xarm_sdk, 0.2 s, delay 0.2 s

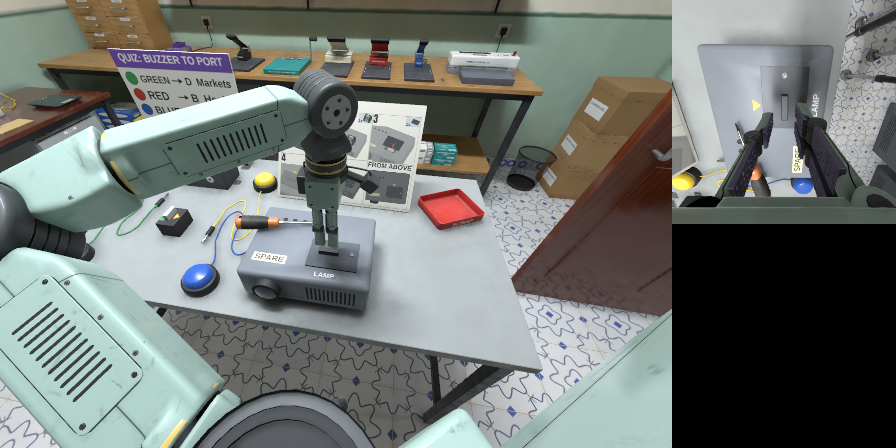R 553 -185 166, 0 0 -100, -80 60 -1, 28. Base. Head -27 45. Camera 228 -37 541, 63 -32 -71, -45 -89 0
arm.set_servo_cartesian([552.9, -185.1, 165.6, -179.7, -0.1, -126.6])
arm.set_gripper_position(196)
base.move(0.0, 0.0, 0.0)
head.move(-26.9, 44.9)

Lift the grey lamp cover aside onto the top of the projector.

arm.set_servo_cartesian([552.6, -184.9, 125.4, -179.7, -0.1, -126.6])
